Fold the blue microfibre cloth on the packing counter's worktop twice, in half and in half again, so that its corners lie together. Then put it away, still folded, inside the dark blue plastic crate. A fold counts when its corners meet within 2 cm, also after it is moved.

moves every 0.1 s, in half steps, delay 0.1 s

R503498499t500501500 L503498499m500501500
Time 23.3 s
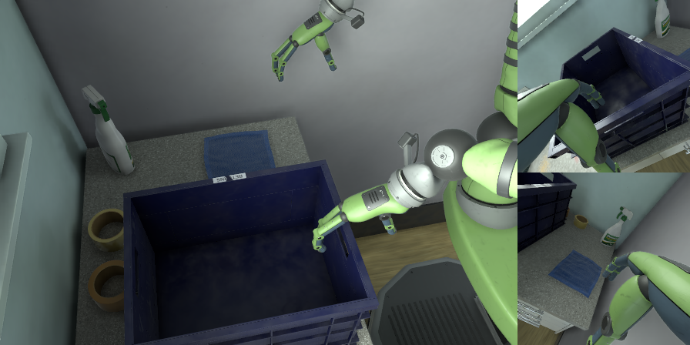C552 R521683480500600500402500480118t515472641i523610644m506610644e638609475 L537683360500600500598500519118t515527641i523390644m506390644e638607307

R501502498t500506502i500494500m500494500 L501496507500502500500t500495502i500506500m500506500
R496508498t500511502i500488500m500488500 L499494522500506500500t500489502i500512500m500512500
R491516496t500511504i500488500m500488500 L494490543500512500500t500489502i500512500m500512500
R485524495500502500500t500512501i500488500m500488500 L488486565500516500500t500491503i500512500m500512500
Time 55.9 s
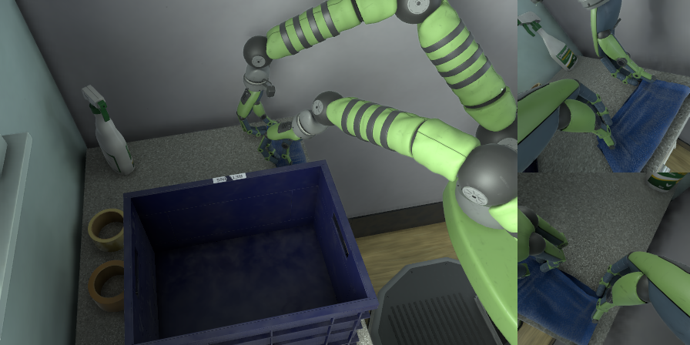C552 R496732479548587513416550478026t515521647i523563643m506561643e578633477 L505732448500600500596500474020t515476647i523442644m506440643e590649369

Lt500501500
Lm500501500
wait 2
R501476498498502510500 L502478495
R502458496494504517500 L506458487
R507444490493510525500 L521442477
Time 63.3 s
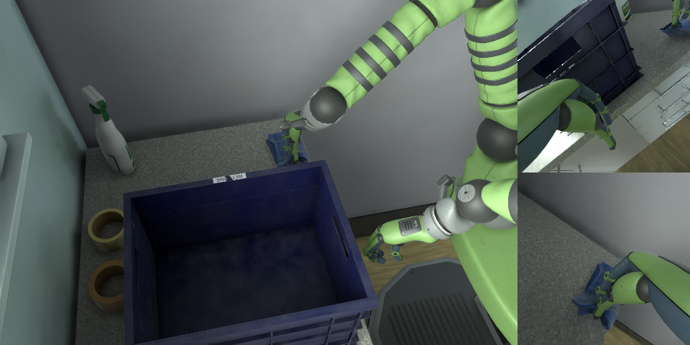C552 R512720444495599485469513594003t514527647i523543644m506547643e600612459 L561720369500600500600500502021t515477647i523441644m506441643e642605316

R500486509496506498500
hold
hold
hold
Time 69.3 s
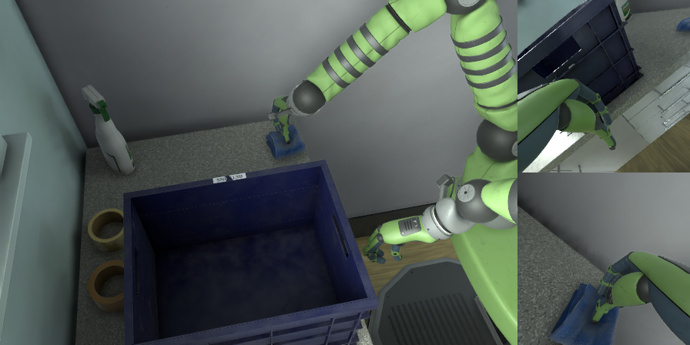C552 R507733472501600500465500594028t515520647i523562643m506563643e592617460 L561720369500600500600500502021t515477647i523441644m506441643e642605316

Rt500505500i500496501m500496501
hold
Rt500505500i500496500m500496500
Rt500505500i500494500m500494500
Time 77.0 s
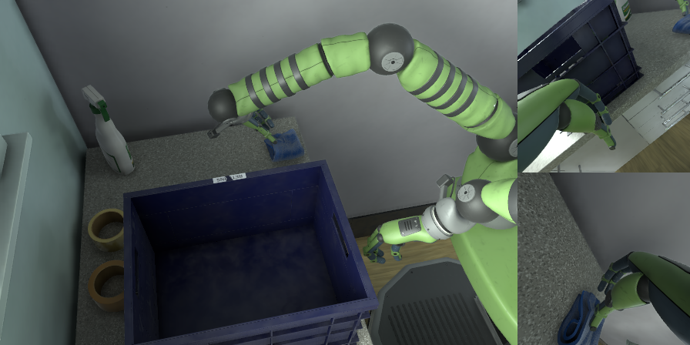C552 R497727468564577502481514597047t515511646i523573644m506573644e559643447 L561720369500600500600500502021t515477647i523441644m506441643e642605316

R479506497507500459500
R486504496506500472500
hold
hold
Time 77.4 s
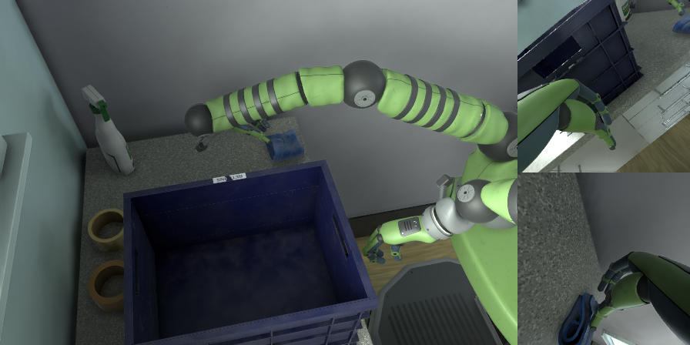C552 R494727468579561504484514598047t515511646i523573644m506573644e548662442 L561720369500600500600500502021t515477647i523441644m506441643e642605315

hold
hold
R509496500498500514500
R515494500495500526500
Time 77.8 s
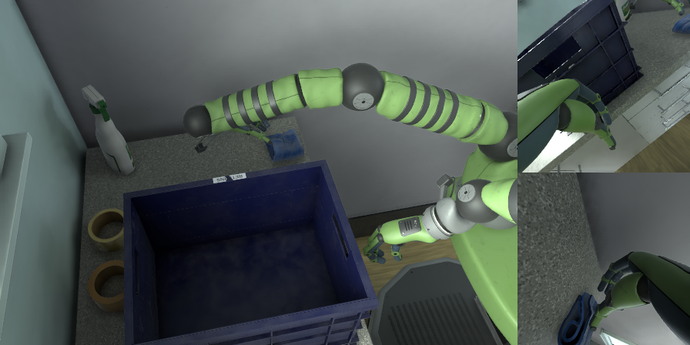C552 R494727468579561504484514598047t515511646i523573644m506573644e547663442 L561720369500600500600500502021t515477647i523441644m506441643e642605315

R523490502492500538500e553400533
R526492501493502541500
R525492498492502542500
R525492498492502542500
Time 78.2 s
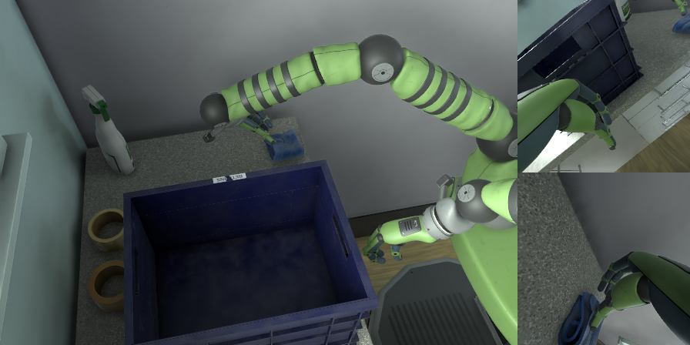C552 R496727468565576502481514597047t515511646i523573644m506573644e555649446 L561720369500600500600500502021t515477647i523441644m506441643e642605315

R524492500489500543500
R526492501489500543500
R526492501490500542500
R528494502490502542500
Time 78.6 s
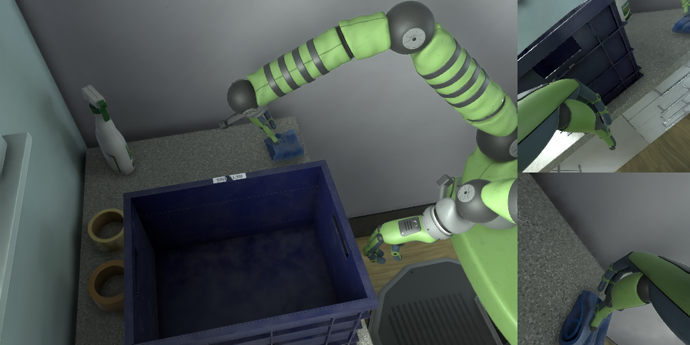C552 R499727468543590497478514597047t515511646i523573644m506573644e568633451 L561720369500600500600500502021t515477647i523441644m506441643e642605315

R528498502490502542500
R528500502490502542500
R526512501489500539500
R523524502488500536500
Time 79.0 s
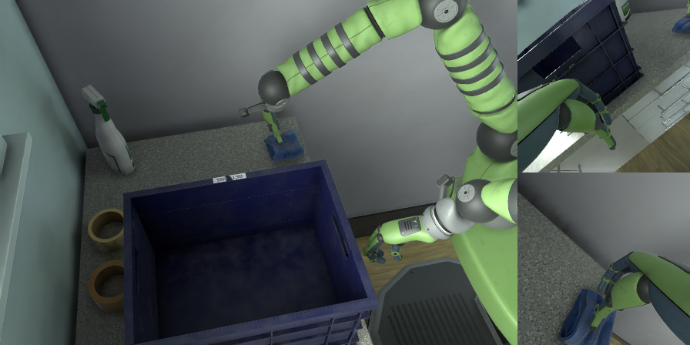C552 R502728468519598491475513596047t515511646i523573644m506573644e581623457 L561720369500600500600500502021t515477647i523441644m506441643e642605315

R517538501491500525500
R512540499495500515500
R505532498
R503518499t500498500
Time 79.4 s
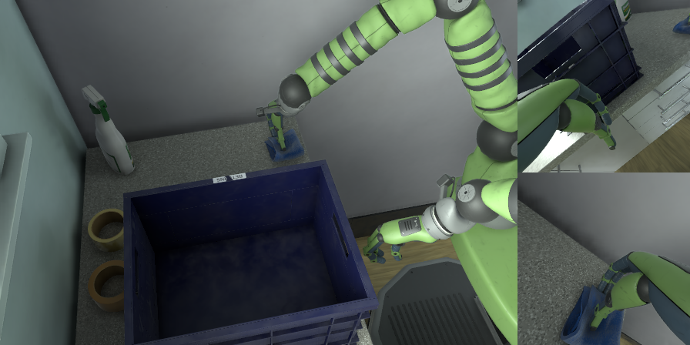C552 R504734468504599486473514595047t515511646i523573644m506572644e588619460 L561720369500600500600500502021t515477647i523441644m506441643e642605315

R503508499
Rt501503500i500497500m500497500
Rt501505501i500495500m500495500
Ri500495500m500495500
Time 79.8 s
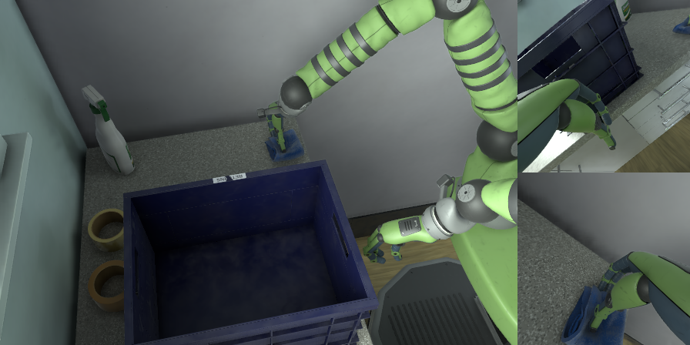C552 R504735468503599486473515595046t514510646i523571644m506571644e587619460 L561720369500600500600500502021t515477647i523441644m506441643e642605316

Rt501505500i500494500m500495500
Ri500494500m500495500
Ri500494500m500495500
Rt501500500i500494500m500495500
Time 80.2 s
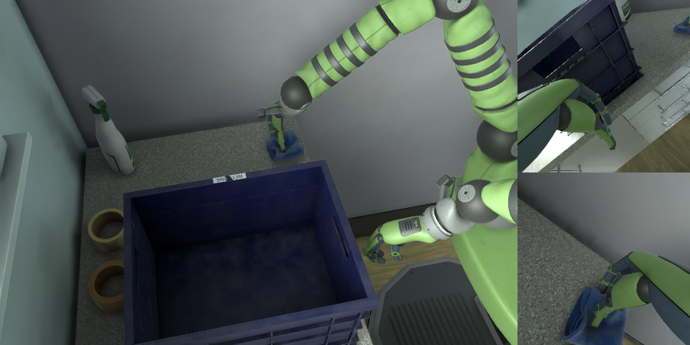C552 R504735467503599486473515595037t514512646i523564644m506565644e587619460 L561720369500600500600500502021t515477647i523441644m506441643e642605316

Ri500494500m500495500
Ri500494500m500495500
Ri500494500m500495500
Ri500494500m500495500
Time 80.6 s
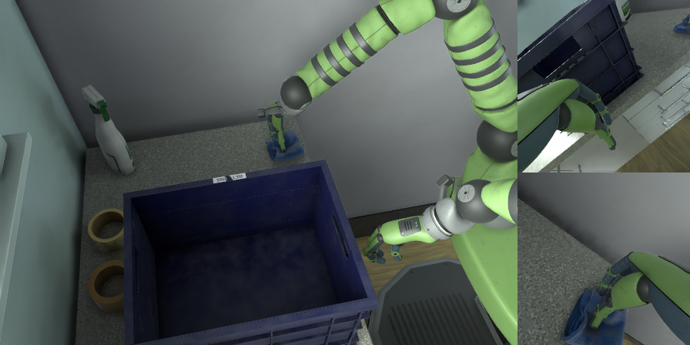C552 R504735468504599486473515595032t514511646i523557644m506559644e587619460 L561720369500600500600500502021t515477647i523441644m506441643e642605316

Rt501500500i500494500m500495500
Ri500494499m500495500
Ri500493499m500494500
Ri500494499m500494499
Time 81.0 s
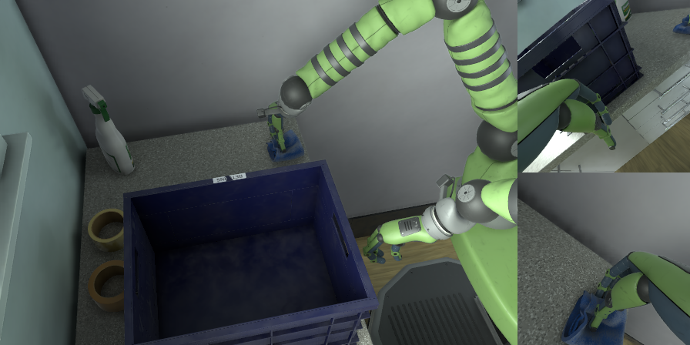C552 R504735468503599486473515595027t514510646i523551644m506553644e587619460 L561720369500600500600500502021t515477647i523441644m506441643e642605316

Ri500494500m500494500
Ri499494500m500494500
Rt501500500i499494500m500495500
Ri499494499m500494499
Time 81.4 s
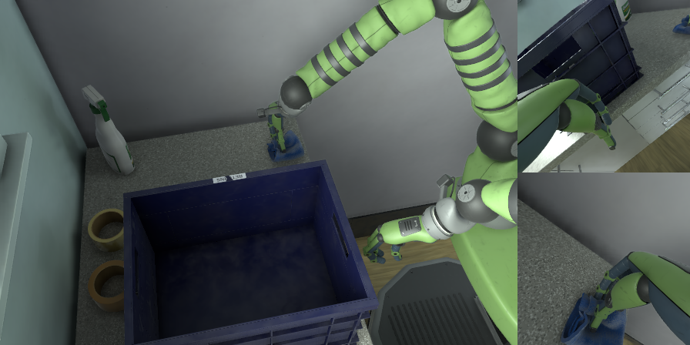C552 R504735468503599486473515595022t514509646i524545645m506547645e587619460 L561720369500600500600500502021t515477647i523441644m506441643e642605316

Rt501503501i499496498m500498499
Rt501509501i498495497m500498498
Rt501514502i497493496m500497498
Rt501515502i498492496m500496498
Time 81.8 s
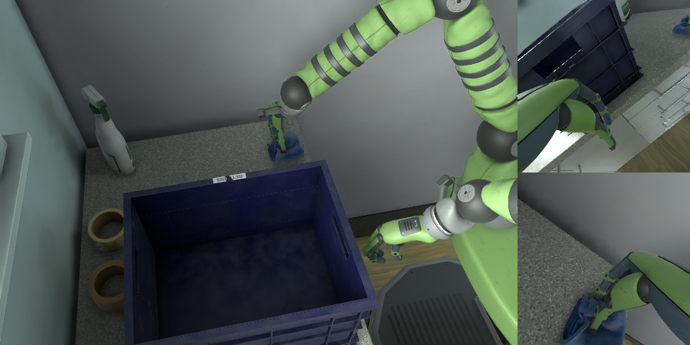C552 R504735468503599486473515595020t514509646i523543644m506545644e587619460 L561720369500600500600500502021t515477647i523441644m506441643e642605315

hold
hold
R503488497
R506472492
R506452487
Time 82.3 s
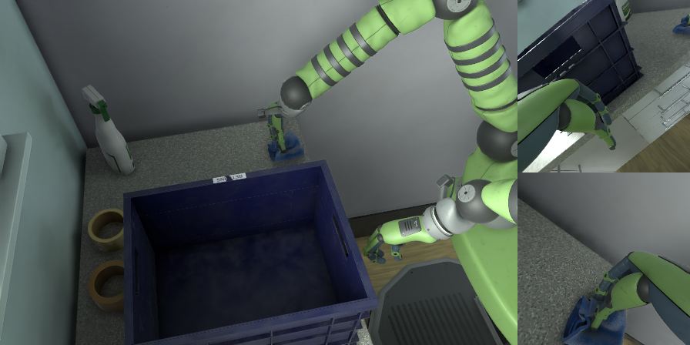C552 R504735467504599486473515595018t514510646i524542644m506544643e588619460 L561720369500600500600500502021t515477647i523441644m506441643e642605315

R505436480504498500500t501513501
R499420473506494501500
R497414468508490501500m499496498
R493422471507490503500
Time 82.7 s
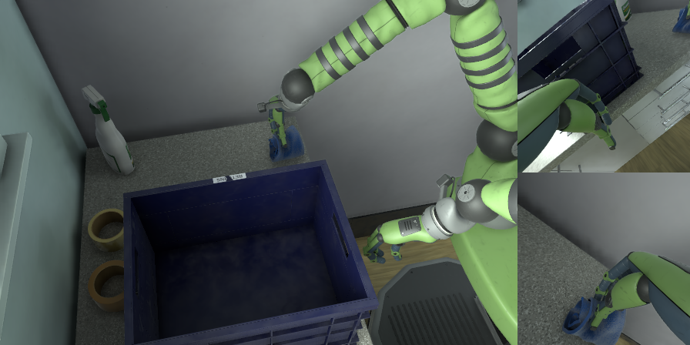C552 R504725465504599488472513595016t514512647i524542644m506544644e592617460 L561720369500600500600500502021t515477647i523441644m506441643e642605315

R497440477505492502500
R498464486i497492496
Rt501512501
R502494496
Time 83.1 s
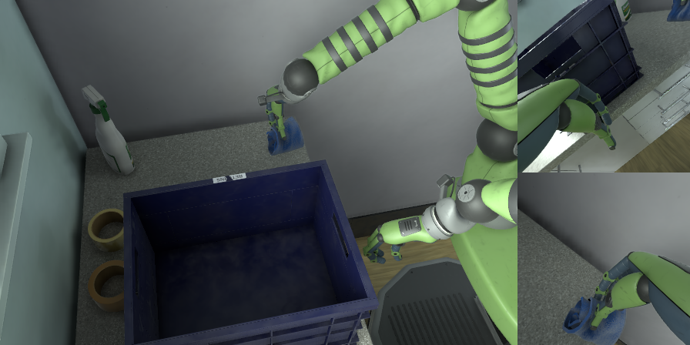C552 R503714461503600492467509594016t514512647i524542644m506544644e596614459 L561720369500600500600500502021t515477647i523441644m506441643e642605315

hold
hold
hold
R501478487502494501500
R500456476504488502500
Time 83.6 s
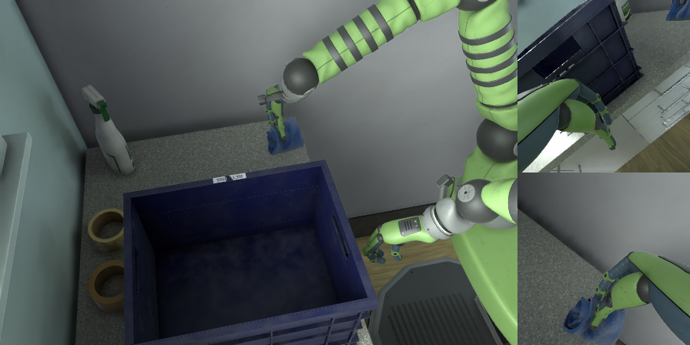C552 R503713460503600492467509594016t514512647i524542644m506544644e596614459 L561720369500600500600500502021t515477647i523441644m506441643e642605315

R499424458504480502500
R498402446505476502500
R498388436505472502500
R497384433507470503500
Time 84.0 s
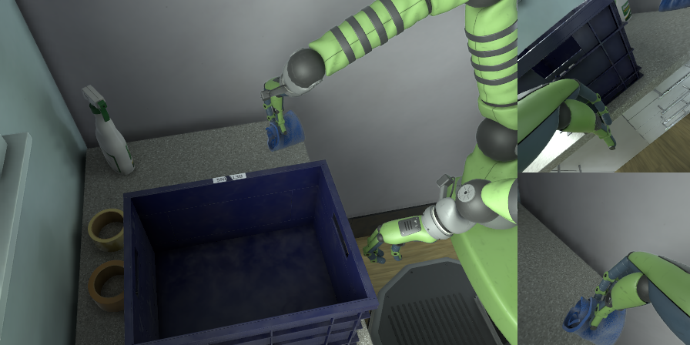C552 R502700453503600495456506589016t515512647i524542644m506544644e600613459 L561720369500600500600500502021t515477647i523441644m506441643e642605315

R499382434507470503500
R499382434505470504500
R500382432505470504500
R499386429505468504500
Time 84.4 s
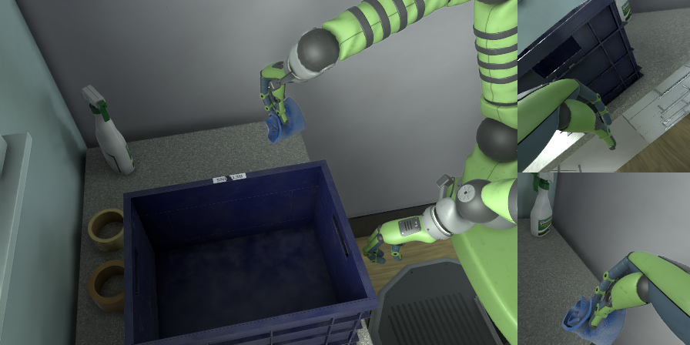C552 R501680442501600499440501580015t515513647i524542644m506543643e605610458 L561720369500600500600500502021t515477647i523441644m506441643e642605315

R498396418506468505500
R496408406506468505500
R495428390504468506500
R494450381504468506500
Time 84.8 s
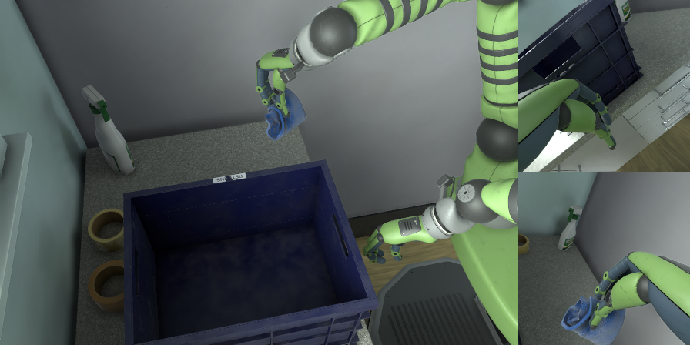C552 R500662427498600503426497567014t515513647i524542644m506543643e606609456 L561720369500600500600500502021t515477647i523441644m506441643e642605315

R494472372504468506500
R494486368504470506500t500512500
R494494368502470505500m500497498
R494498368502472505500i496491496m500496498
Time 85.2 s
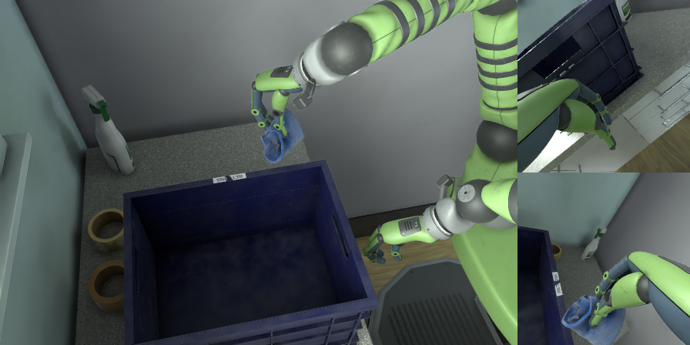C552 R498657405494600504415493552013t516514647i524542644m506543643e602610448 L561720369500600500600500502021t515477647i523441644m506441643e642605315

R494500368502472505500t500512501
R494504368501472507500
R495514370500472504500
R495532379499474502500
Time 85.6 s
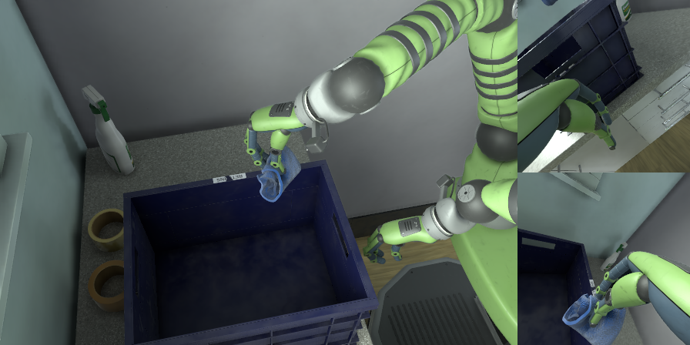C552 R496658382490599504407489536013t516515647i523543645m506542643e597612438 L561720369500600500600500502021t515477647i523441644m506441643e642605315

R493564398497478497500e459524455
R493590422497484492500
R494614451495492487500
R495624472496496485500
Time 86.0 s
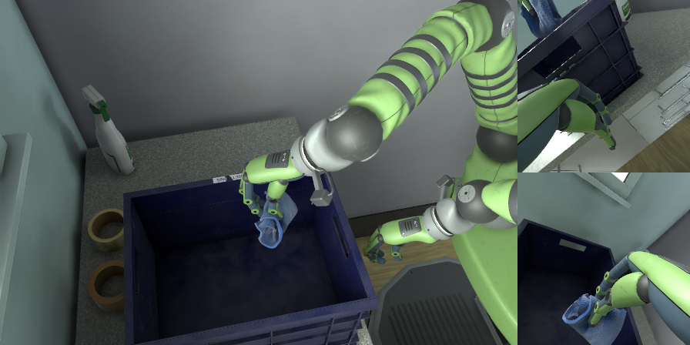C552 R494669364492600503403492525013t517515647i523543645m506542643e590616429 L561720368500600500600500502021t515477647i523441644m506441643e642605315

R497628483494498484500
R497630488495500482500
R496630489495500482500
R495628487497500483500
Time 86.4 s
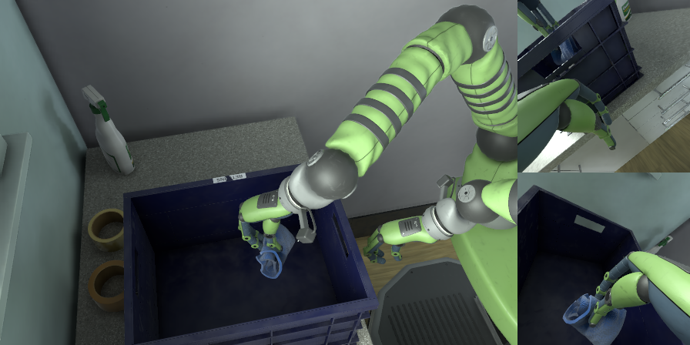C552 R493692361502600500403502524013t517515647i523543645m506542643e584620426 L561720369500600500600500502021t515477647i523441644m506441643e642605315

R494624489497500483500
R491616491496500485500
R479600497496500485500
R470584504496500485500m500496499
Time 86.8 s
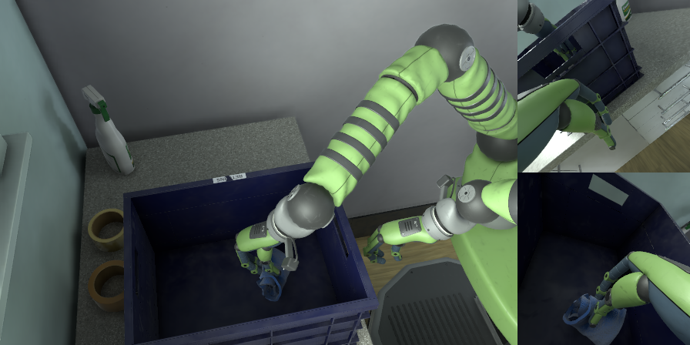C552 R492714359513599498404513524013t516515647i523543645m506542643e576627422 L561720368500600500600500502021t515477647i523441644m506441643e642605315

R462570507495500487500e444554499
R463560509495500487500e446554502
R465552510497500488500
R472542509496500489500
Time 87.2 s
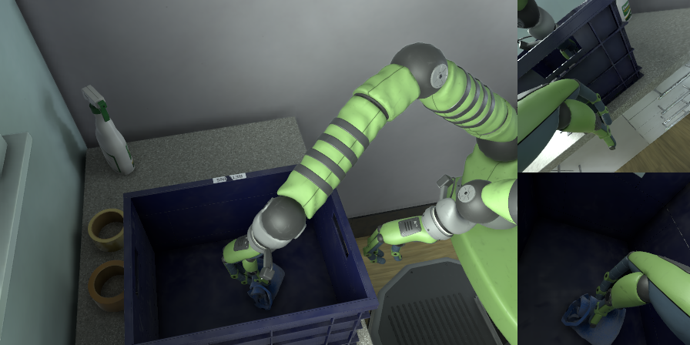C552 R486727360521598495405522524013t516515647i523543645m506542643e567636421 L561720369500600500600500502021t515477647i523441644m506441643e642605315

R482528505497500492500
hold
hold
hold
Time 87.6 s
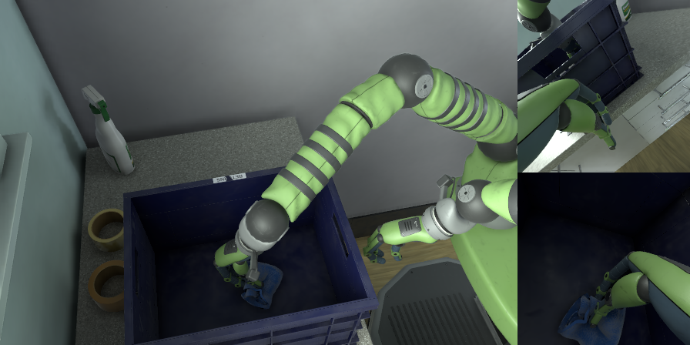C552 R483732360525597494406526523013t516515647i523543644m506542643e562641420 L561720369500600500600500502021t515477647i523441644m506441643e642605315

hold
Rt499510501i498493497m500499499
Rt499504500i501506499m500511500
Rt499497500i502521500m500524502
Rt499494499i500524500m500527501
Rt499492499i499519499m500519500
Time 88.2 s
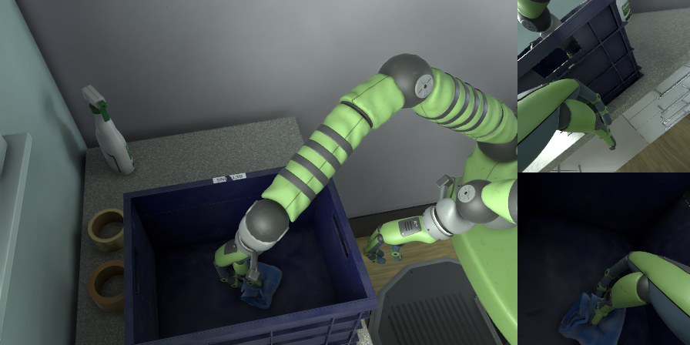C552 R483732360525597494406526523027t515514647i525555644m506558645e562641420 L561720369500600500600500502021t515477647i523441644m506441643e642605315

Rt500495499i498514499m500511499
Ri499507499
Rt501500500i500504500
R495494502499500497500
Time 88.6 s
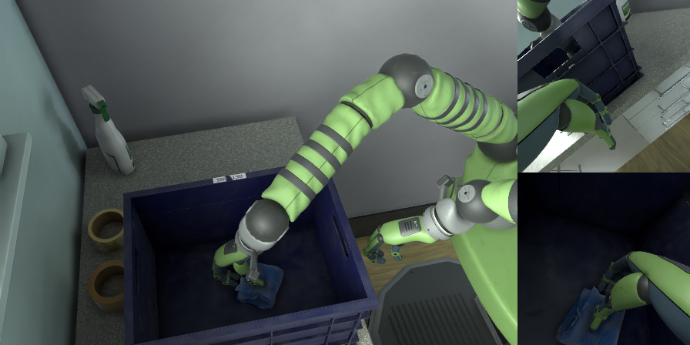C552 R483732360525597494406526523050t515508646i523573643m506573644e562642420 L561720369500600500600500502021t515477647i523441644m506441643e642605315

R480486504499500488500
R470474508496500485500
R467460509497500488500
R474440508499500497500t499500500
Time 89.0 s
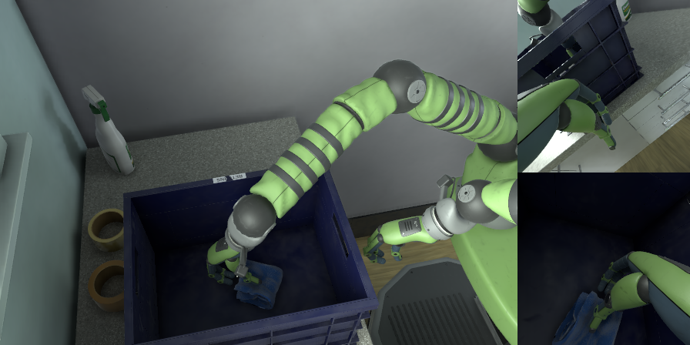C552 R480729361531595492408532523050t515508646i523573644m506573644e559645420 L561720368500600500600500502021t515477647i523441644m506441643e642605315

R488420503501500507500
R500402500503500517500
R508388497505500522500
R512380499506500525500
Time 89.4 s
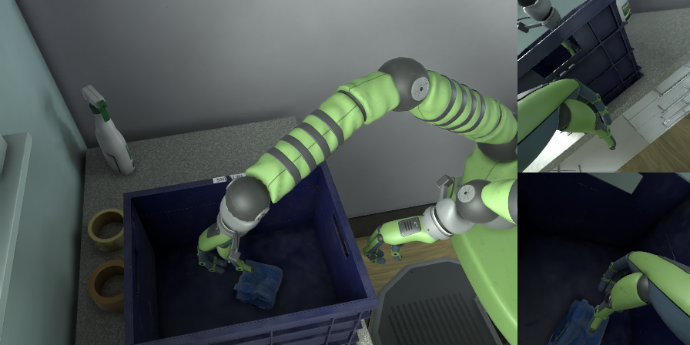C552 R477715362527596493407528523050t515508646i523573644m506573644e561643420 L561720369500600500600500502021t515477647i523441644m506441643e642605315

R514378498506500527500
R514376498507500527500
R514376498507500527500
R515378496507500527500
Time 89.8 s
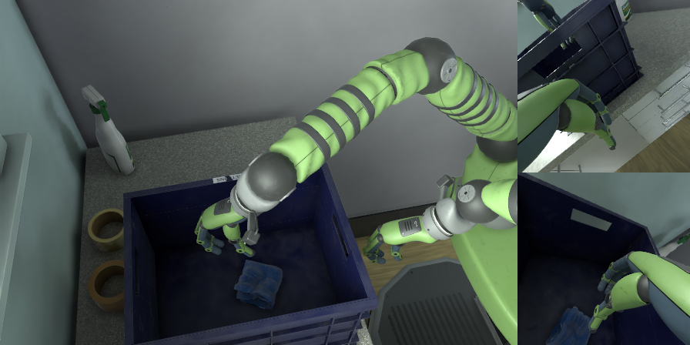C552 R478694362511599497404511524050t515508646i523573644m506573644e570633420 L561720369500600500600500502021t515477647i523441644m506441643e642605315

R514380498506500527500e540464503
R514390498505500524500e533472504
R512412499505500518500e525480503
R509440500503500512500e517488497
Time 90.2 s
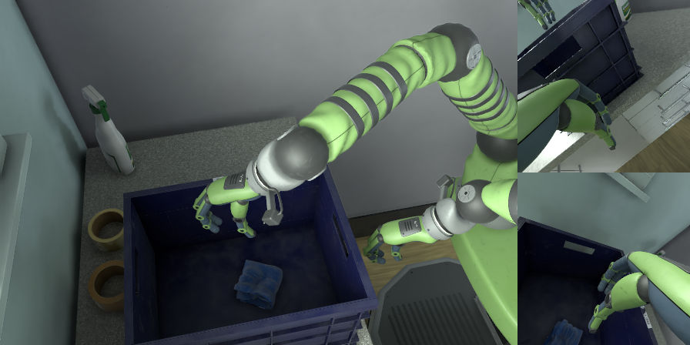C552 R479674361496600501403496524050t515508646i523573644m506573644e578626421 L561720369500600500600500502021t515477647i523441644m506441643e642605315

Re508494497
R504488502501500503500
R502496501
R502498501
hold
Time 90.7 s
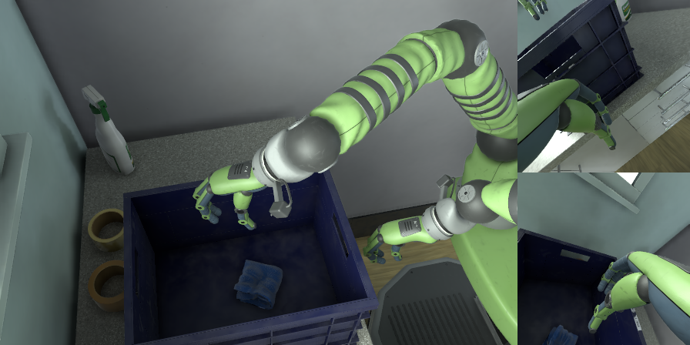C552 R480668361492600502403491524050t515508646i523573644m506573644e580624420 L561720368500600500600500502021t515477647i523441644m506441643e642605315

R502508501501500498500t500501500
R503528499504500495500t500504501i500498500m500498500
R503556499506498492500t500502500i500499500
R503588499510498487500t500502501i500499500m500499500
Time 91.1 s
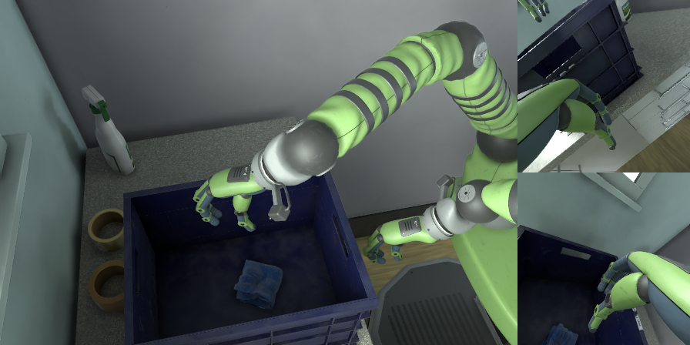C552 R480671361493600503403493524047t515510646i523572644m506572644e580624420 L561720369500600500600500502021t515477647i523441644m506441643e642605315

R503608499512498483500t500506500i500496499m500498499
R502622496515496481500t500501500i500499500m500499500
R502624496515496481500t500504500i500497499m500498499
R503626497515496481500t500497500i500501501m500500501
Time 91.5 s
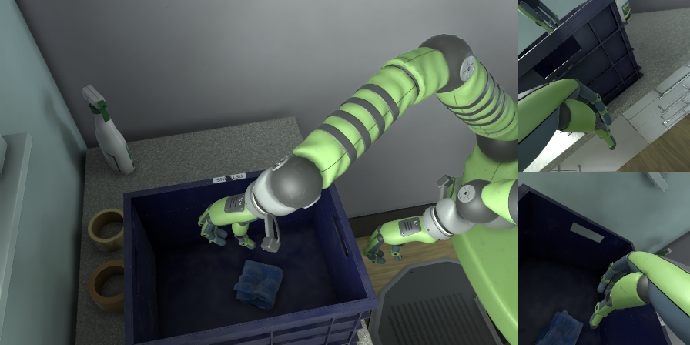C552 R480690361503599511402501522042t515514647i523570643m506571643e575629417 L561720368500600500600500502021t515477647i523441644m506441643e642605315

R503626497515496481500
R503626497514496480500
R502614496512494483500
R503590499510496487500
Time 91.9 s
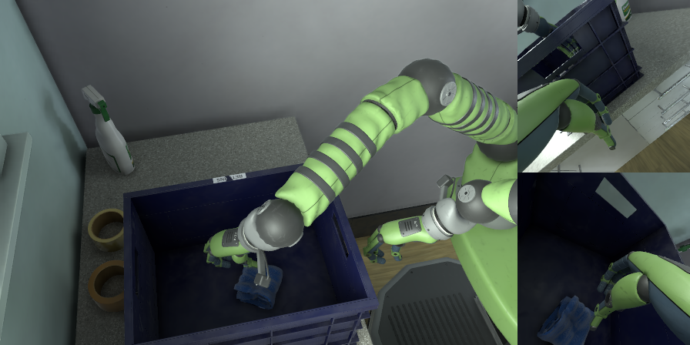C552 R481713361515597520403511520045t515511647i523571644m506571644e568637411 L561720368500600500600500502021t515477647i523441644m506441643e642605315

R503560499508496493500e475536487
R502530501504498495500
R502510501
hold
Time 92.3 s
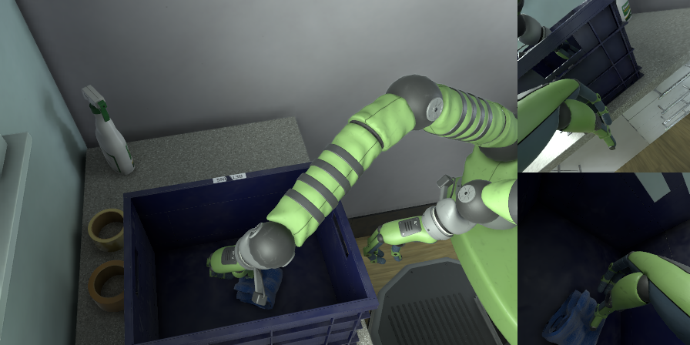C552 R481723361520595525403515519045t515511647i523571644m506571644e564644408 L561720368500600500600500502021t515477647i523441644m506441643e642605315

hold
R509498495487500505500
R517500492476502509500
R522500490466502513500
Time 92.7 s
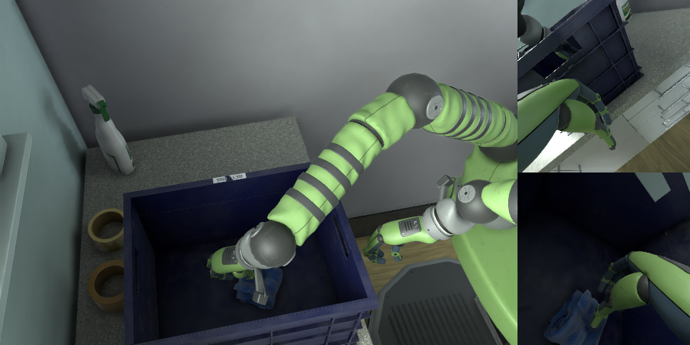C552 R482724360519596521403515518045t515511647i523571644m506571644e564644409 L561720368500600500600500502021t515477647i523441644m506441643e642605315

R525502489464500512500
R524510491467500509500
R521518492475500506500
R517524492485500504500
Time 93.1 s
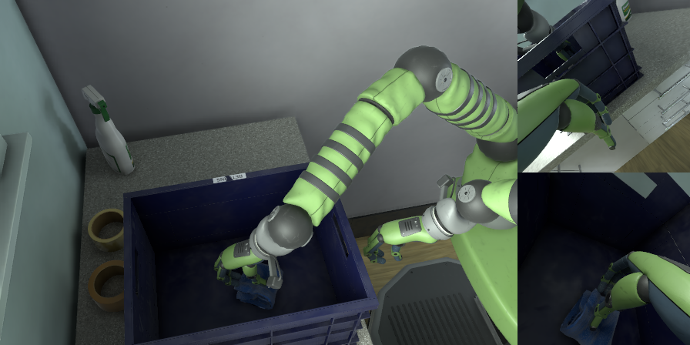C552 R485725357512599501402511516045t515511647i523571644m506571644e568635418 L561720369500600500600500502021t515477647i523441644m506441643e642605315

R510524492
R511518490
R512510488
R515502487
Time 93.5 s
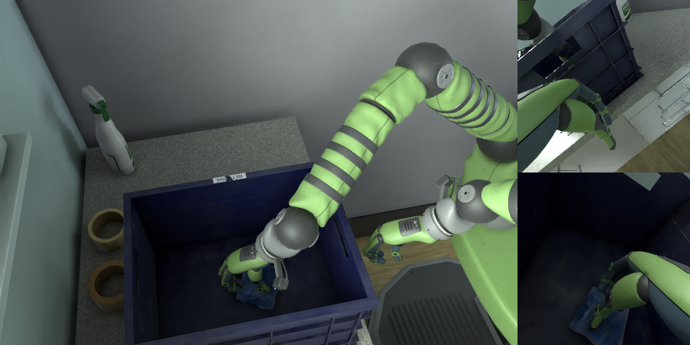C552 R487729355510599497402511515045t515511647i523571644m506571644e569634419 L561720368500600500600500502021t515477647i523441644m506441643e642605315

R517500488
hold
hold
hold
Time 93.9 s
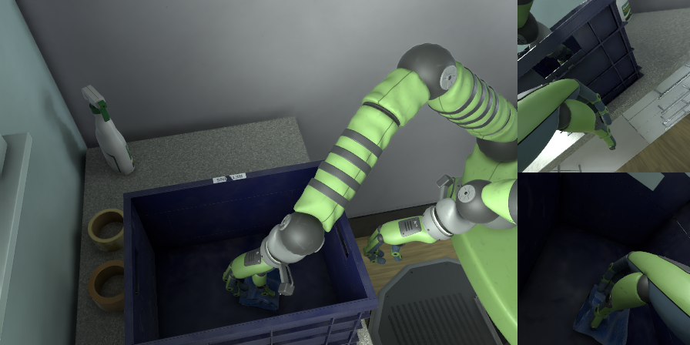C552 R489730353510599497402511515045t515511647i523571644m506571644e569634418 L561720368500600500600500502021t515477647i523441644m506441643e642605315

R502484501
R499470502502500501500
R493462506510500498500
R486466511518500495500
R479480517526500490500
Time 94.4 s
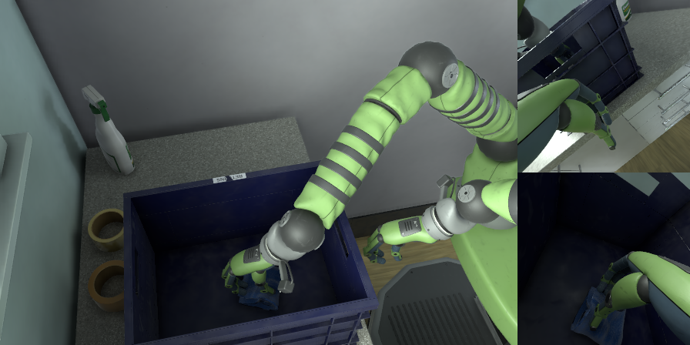C552 R489726354510599498402510515045t515511647i523571644m506571644e570633418 L561720369500600500600500502021t515477647i523441644m506441643e642605315

R475490522532500488500
R475498522534500489500
R478498521531500490500
R485498513520498494500
